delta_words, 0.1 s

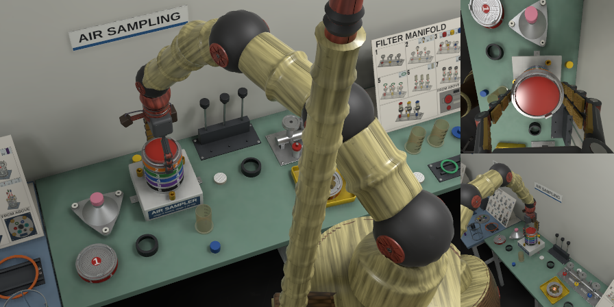R -176 1329 1055, -1 100 0, -38 0 93, 106. Base. Camera 1500, 0 78 62, 100 -1 0

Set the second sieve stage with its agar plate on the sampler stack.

R down 4 near 1 close 11 B500500500
